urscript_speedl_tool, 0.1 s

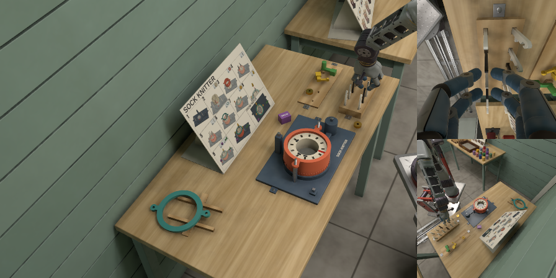R 486 1213 1392, 18 94 29, -85 0 52, 13, tips 18 -15 147, 18 14 147, -18 14 146, -18 -14 146. Camera 1335, -7 72 69, 99 10 0

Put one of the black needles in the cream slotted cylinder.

speedl(in_tool([0.002, -0.003, 0.006, 0.00, 0.00, 0.00]), a=5)
rq_move(228)
set_thumb([0.000, 0.000, 0.000])
set_index([0.000, 0.000, 0.000])
set_middle([0.000, 0.000, 0.000])
set_ring([0.000, 0.000, 0.000])
